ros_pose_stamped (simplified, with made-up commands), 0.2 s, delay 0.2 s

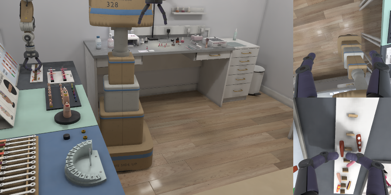R 19 -608 779, 0 0 -100, -20 98 0, 14, tips 0 -15 130, 0 15 130. L 386 135 1186, 0 0 -100, 0 -100 0, 126, tips 0 75 146, 0 -74 147. Base. Camera 1801 -176 1412, -88 19 -43, 18 98 5
right_pose: {position: {x: 0.0186, y: -0.6081, z: 0.7794}, orientation: {x: -0.101, y: 0.995, z: 0.000, w: 0.001}}
right_gripper: {position: 0.0137}
right_thumb: {thumb_x: 0.0000, thumb_y: -0.0154, thumb_z: 0.1297}
right_index: {index_x: 0.0000, index_y: 0.0149, index_z: 0.1304}
left_pose: {position: {x: 0.3860, y: 0.1352, z: 1.1861}, orientation: {x: -1.000, y: 0.001, z: 0.000, w: 0.002}}
left_gripper: {position: 0.1261}
left_thumb: {thumb_x: 0.0000, thumb_y: 0.0746, thumb_z: 0.1460}
left_index: {index_x: 0.0000, index_y: -0.0740, index_z: 0.1466}
base: {forward: 0.0000, left: 0.0000, turn_left: 0.000}

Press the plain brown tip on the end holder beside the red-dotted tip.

right_pose: {position: {x: 0.0188, y: -0.6082, z: 0.7681}, orientation: {x: -0.097, y: 0.995, z: -0.001, w: 0.000}}
right_gripper: {position: 0.0141}
right_thumb: {thumb_x: 0.0000, thumb_y: -0.0156, thumb_z: 0.1298}
right_index: {index_x: 0.0000, index_y: 0.0152, index_z: 0.1305}
left_pose: {position: {x: 0.3858, y: 0.1350, z: 1.1862}, orientation: {x: -1.000, y: 0.001, z: 0.000, w: 0.003}}
